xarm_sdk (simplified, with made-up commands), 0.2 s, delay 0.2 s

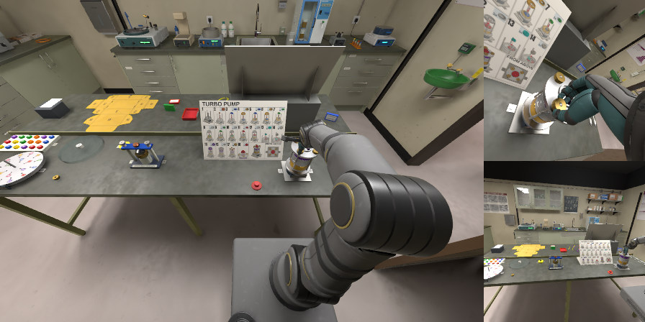R 488 -88 198, 3 -1 -100, 89 -46 4, 20, tips 13 24 104, 20 56 105, 5 56 105. Base. Head 0 50. Camera 16 158 688, 64 0 -77, 0 -100 0
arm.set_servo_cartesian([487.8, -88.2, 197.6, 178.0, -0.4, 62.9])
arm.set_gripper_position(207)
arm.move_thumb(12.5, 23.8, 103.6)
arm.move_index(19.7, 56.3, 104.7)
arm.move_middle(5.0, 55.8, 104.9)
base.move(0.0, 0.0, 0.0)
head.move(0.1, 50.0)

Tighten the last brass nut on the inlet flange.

arm.set_servo_cartesian([489.2, -89.0, 197.6, 177.1, 0.2, 12.8])
arm.set_gripper_position(51)
arm.move_thumb(13.6, 37.9, 99.6)
arm.move_index(18.7, 47.3, 102.8)
arm.move_middle(4.9, 48.3, 102.2)
base.move(-0.1, -0.2, 0.0)
